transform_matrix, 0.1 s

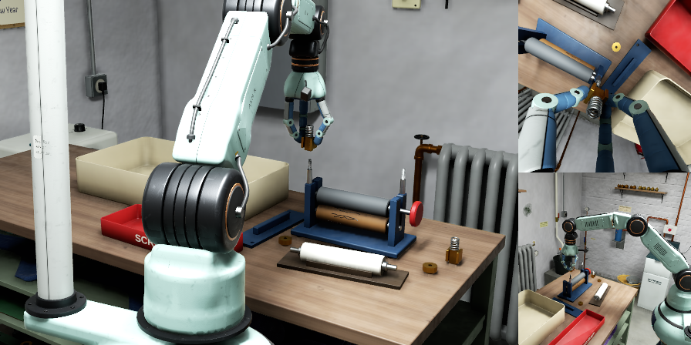R 623 76 230, 0 0 -100, 13 99 0, 16, tips 0 -33 146, 5 5 146, -6 5 145. Base. Camera -835 -469 638, 87 39 -30, 41 -91 0
matrix: -0.991 0.133 -0.001 0.623 0.133 0.991 -0.001 0.076 0.001 -0.001 -1.000 0.230; gripper: 0.016; thumb: 0.000 -0.033 0.146; index: 0.005 0.005 0.146; middle: -0.006 0.005 0.145
base: 0.000 0.000 0.000

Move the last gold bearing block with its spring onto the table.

matrix: -0.991 0.132 -0.006 0.578 0.132 0.991 -0.002 0.082 0.006 -0.003 -1.000 0.209; gripper: 0.014; thumb: 0.000 -0.015 0.140; index: -0.013 -0.008 0.130; middle: 0.014 -0.008 0.131
